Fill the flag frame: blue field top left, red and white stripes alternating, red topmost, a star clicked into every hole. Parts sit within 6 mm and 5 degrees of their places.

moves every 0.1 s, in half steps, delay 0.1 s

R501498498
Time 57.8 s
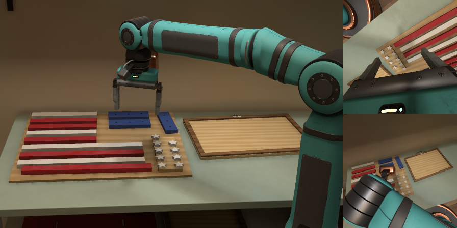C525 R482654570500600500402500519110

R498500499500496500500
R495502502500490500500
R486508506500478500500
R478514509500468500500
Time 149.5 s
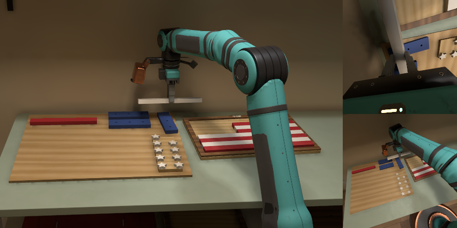C525 R512686667504600496515496401028

R635496499490498497500
R635496499490500497500
R634494501492500498500
R634494501490500497500
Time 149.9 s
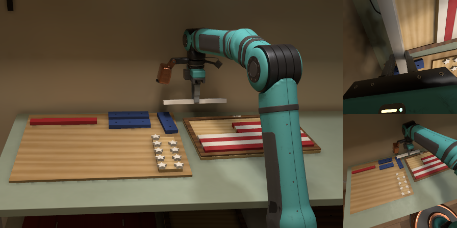C525 R535686667505599490516490402028

R635496499490498497500
R635498499490498497500
R635498499490498497500
R633498498487500498500
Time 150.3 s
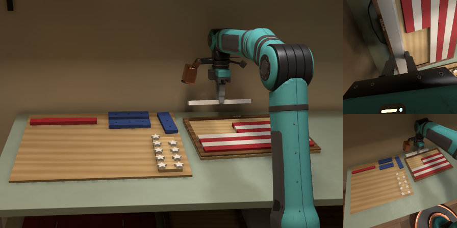C525 R559686667506599484517484403028

R632500500486500497500
R632510500488500496500
R629522503492498498500
R612538501
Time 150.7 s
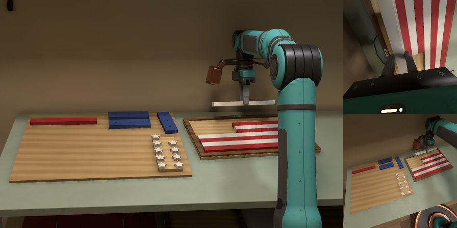C525 R579687668507597478517477404028

R589548501
R556550500
R530542499
R510526498501500498500
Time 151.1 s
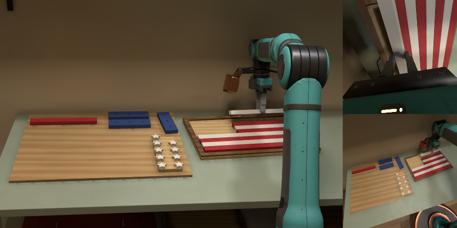C525 R597696668507597476517475405028

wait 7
R501498498
hold
hold
R501508498
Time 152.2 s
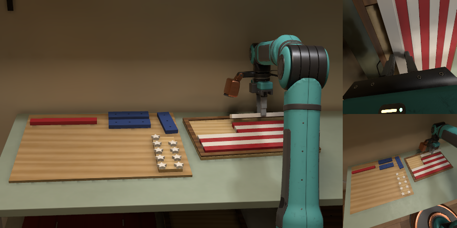C525 R597699668508597476517475405028

R499518497502500501500
R499524497
R501520498
R505512496
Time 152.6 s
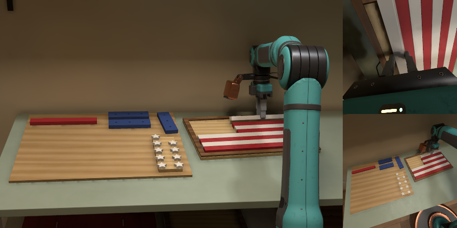C525 R597702668507597477517476405028

R508506493
hold
R503498495500500500510
R502498496500500500509
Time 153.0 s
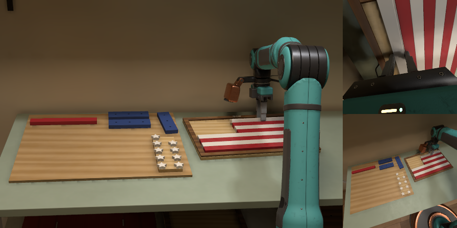C525 R598704667507597477518476404028

R501498498
hold
hold
hold
R493478496
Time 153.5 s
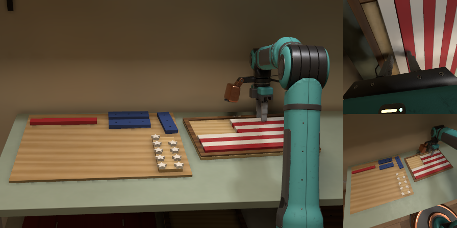C525 R598704667507597477518476404037

R481456497
R456430493
R430418491
R400424489502502501500
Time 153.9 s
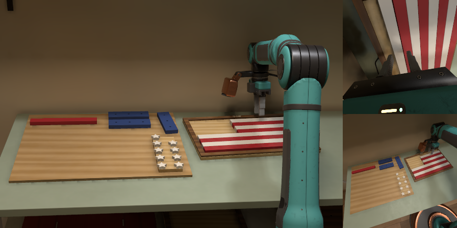C525 R593696667507597477518476404037

R382440489504502500500
R369464489506502501500
R365482487506502501500
R363492486505502503500
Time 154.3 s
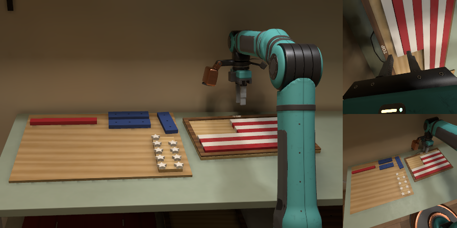C525 R573687665507598480516479404037

R363496486505502503500
R362498488505502503500
R362498488505502503500
R363498486505500503500
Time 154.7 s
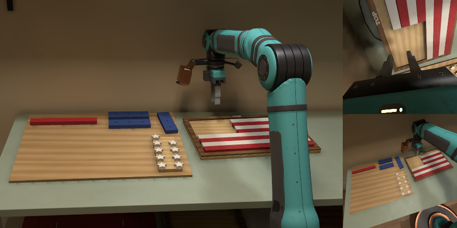C525 R548686664507598482515482403037

R363498486505500503500
R363498486506502501500
R364498489506502501500
R364498489505502503500
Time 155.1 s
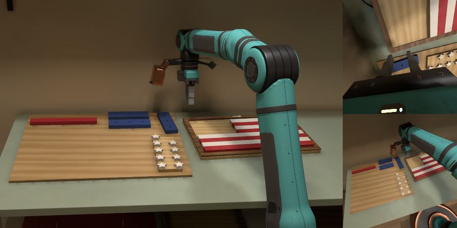C525 R524687662506599486515485402037

R365496487505500503500
R363498486505502503500
R363498486505502503500
R363498486507502504500
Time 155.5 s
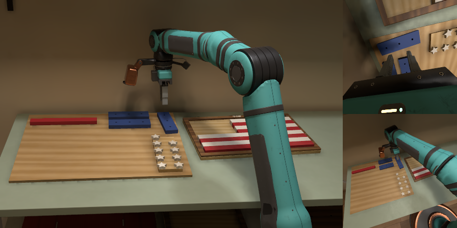C525 R499687660506599489514488402037

R363498486
R363496486505500503500
R363496486506502501500
R364498489506502501500
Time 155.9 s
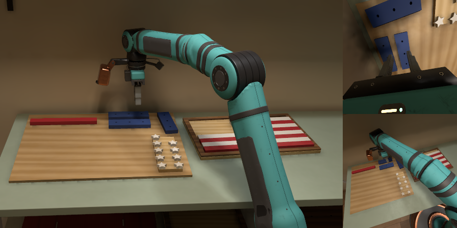C525 R478687658504600492514491401037

R363498486505502503500
R362498488505500503500
R363498486505500503500
R363498486508502502500
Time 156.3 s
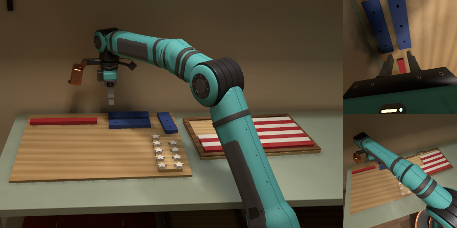C525 R450687656504600495513495401037

R365502487508502502500
R367510488508502502500
R370524487
R385542488
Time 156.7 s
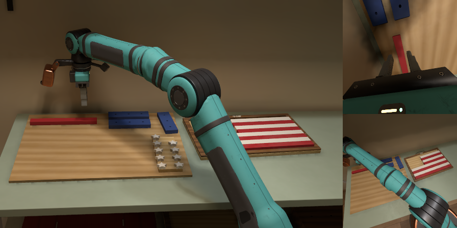C525 R426688655503600500512499401037

R406556490
R440558494
R469548495
R491528495
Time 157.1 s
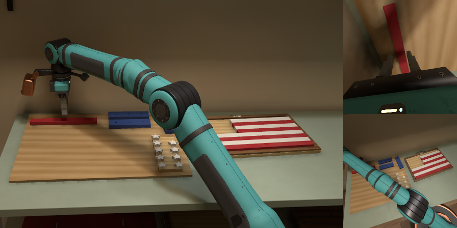C525 R411698654503600500511500401037

hold
R501500498
hold
hold
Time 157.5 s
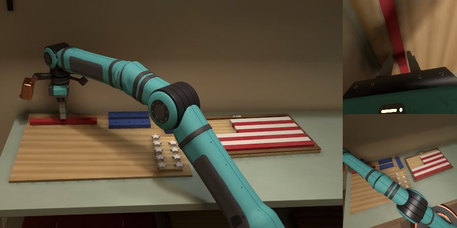C525 R410701653503600500512500401037

R501508498
R502516496
R502524496
R502522496
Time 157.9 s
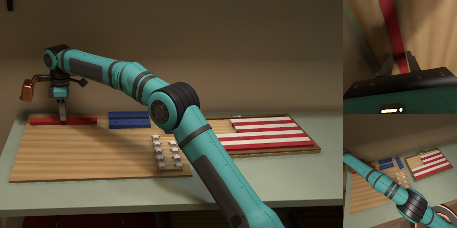C525 R410703653503600500512500401037

R501514498
hold
hold
R503496499502500501485
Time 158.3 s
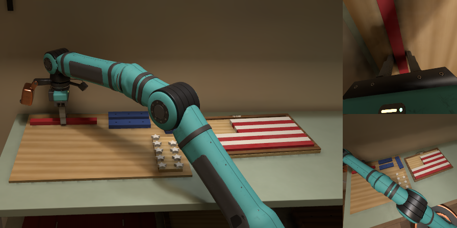C525 R410706653503600500512500401037

hold
hold
hold
R502496496500500500493
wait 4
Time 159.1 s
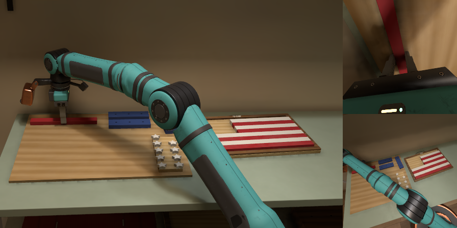C525 R410706653503600501512500401027

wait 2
R505478498
R510458498
R529432501
R552416504
R581416508
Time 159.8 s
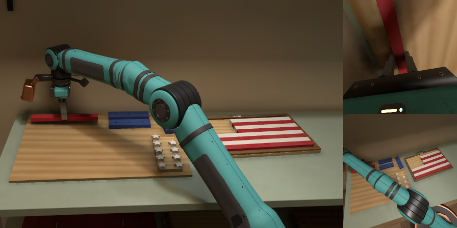C525 R411700653503600501512500401027

R603426510
R619450513497500501500
R626470513496498500500
R632484513494498499500
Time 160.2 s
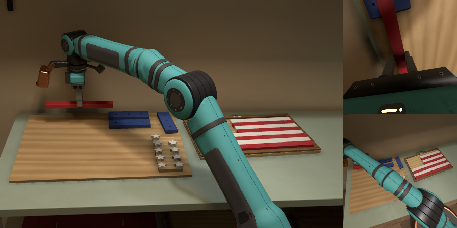C525 R425689655503600501512500401027

R632492513
R632494513496500498500
R632496513496500498500
R632496513496498498500
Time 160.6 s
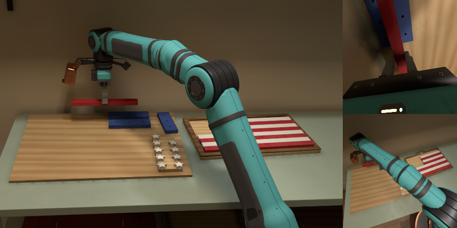C525 R451687658503600497513497401027

R632496513496498498500
R632494513
R632496513496500498500
R632496513
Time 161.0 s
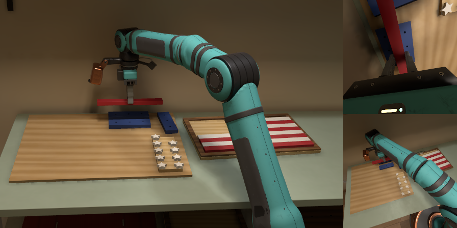C525 R474687661503600495514495401027

R632496513496498498500
R632496513496498498500
R632496513
R632496513496500498500
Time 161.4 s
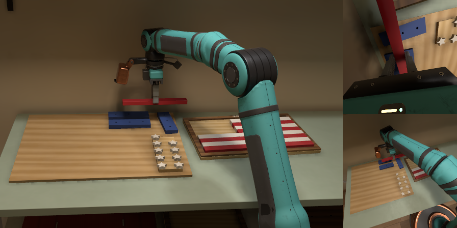C525 R497687663504600493514493401027

R632496513
R632494513496498498500
R632496513
R632496513496498498500
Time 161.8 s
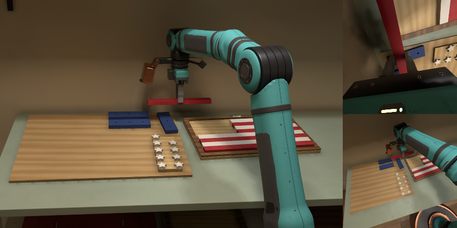C525 R520686666504600491515491402027

R633496512
R632496513496498498500
R632496513496498498500
R632498513
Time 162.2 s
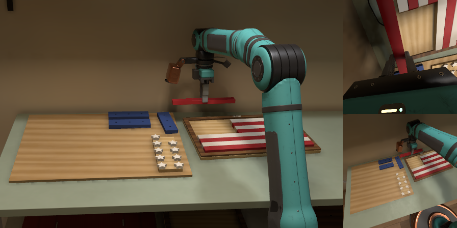C525 R543686669505599489516489402027

R632498513496500498500
R632498513496500500500
R630502513494498499500
R630512513
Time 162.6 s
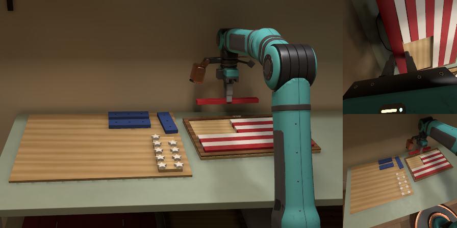C525 R566686671505599487516486402027

R626522513
R609538511
R588550509
R555550506
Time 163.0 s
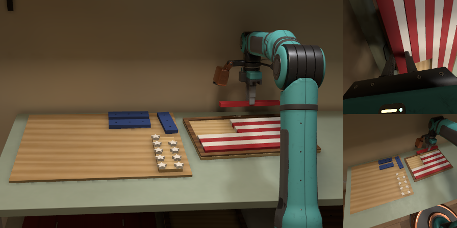C525 R588690674505599485517484403027

R530542502
R509526500
hold
hold
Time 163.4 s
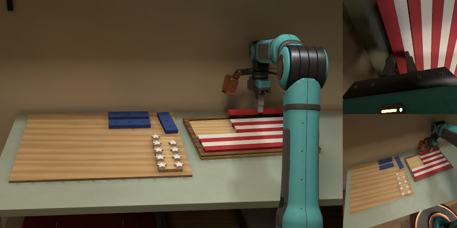C525 R596699675506599485517484403027

hold
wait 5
R498508499
R499516497
R500518496
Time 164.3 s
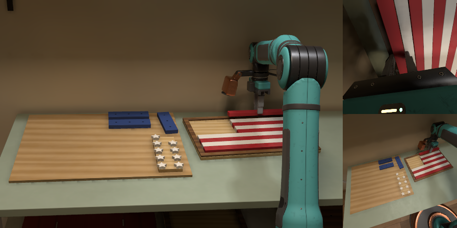C525 R595700675506599485517484403027

R502510492
R502504492
R503502495
R504504497
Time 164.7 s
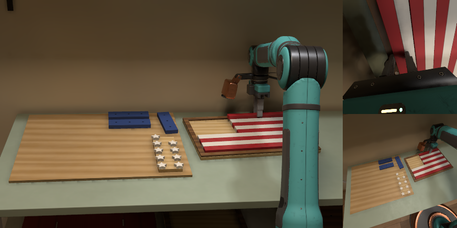C525 R595702674506599485517484403027

R505504498
hold
R503498499500500500510
hold
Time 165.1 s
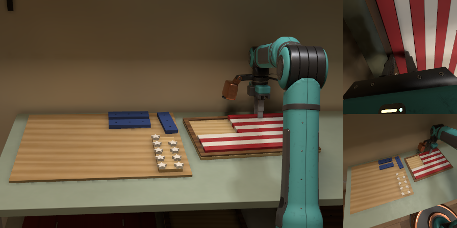C525 R596704674506599485517484403029

hold
hold
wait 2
R493480496
R483460494500500500520
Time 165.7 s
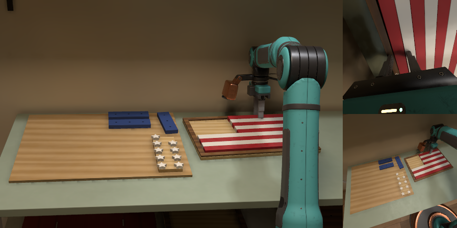C525 R596703674506599485517484403037

R459434488
R438422484500498500500
R425430484500492500500
R427446485502482501500
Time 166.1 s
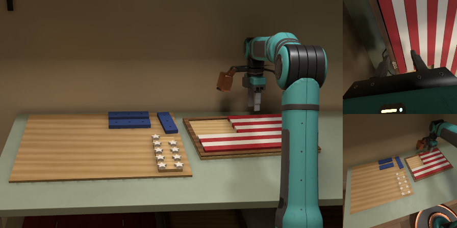C525 R588693672506599485518484403057

R439468487501472503500
R454480490503462504500
R459488493502458505500
R457490492504456506500
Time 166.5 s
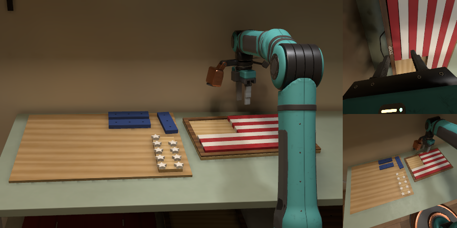C525 R578687671507599487535485407057

R449492490502456505500
R442494486503456504500
R436496485503456504500
R430498487504458505500
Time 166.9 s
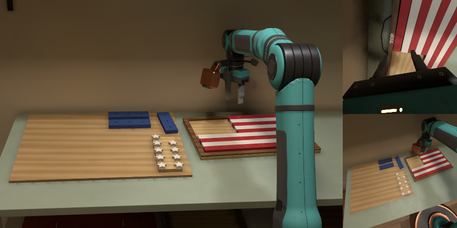C525 R568687669508599490559488420057

R429496486504458506500
R427498485502456505500
R427496485502456505500
R427498485503456504500
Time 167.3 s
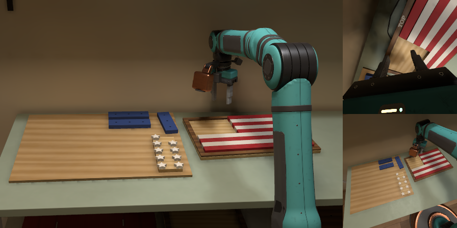C525 R556687667507600494578491438057

R427496485503458504500
R427496485503456504500
R427496485504456506500
R427498485504456506500
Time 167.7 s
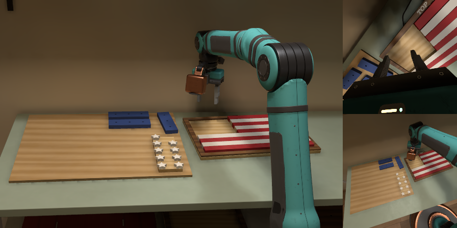C525 R542686665506600497592493461057

R429498484502456505500
R435498487503456504500
R443500489502456505500
R452500489504458506500
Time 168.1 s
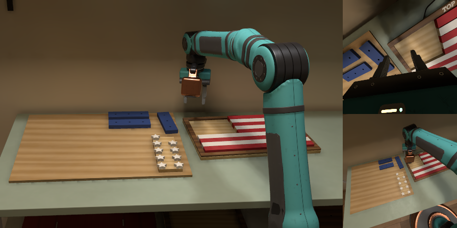C525 R530687663504600500599496488057

R458502490502458505500
R458502490503458504500
R446512488503466504500
R431522485503476504500
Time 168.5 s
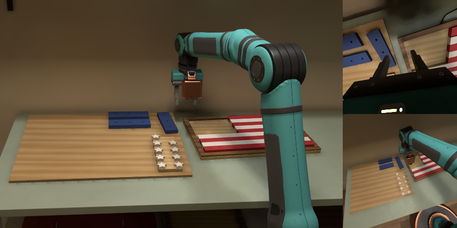C525 R522688661501600502599499514057

R421540482
R427552485500494500500
R448556487500498500500
R472548493
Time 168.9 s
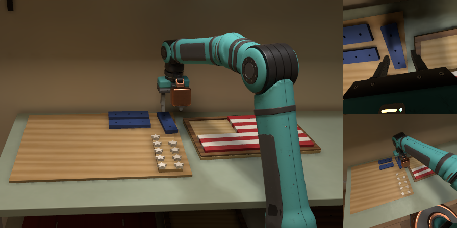C525 R509695659500600503598500522057

R491528495
hold
hold
hold
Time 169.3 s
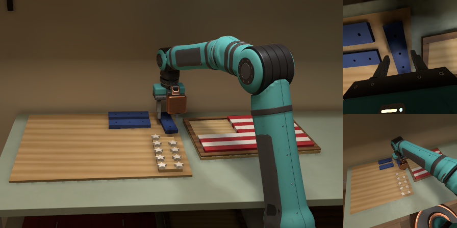C525 R506701658500600503598500522057

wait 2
R501506498
R501516498
R501524498
R501522498
R501514498
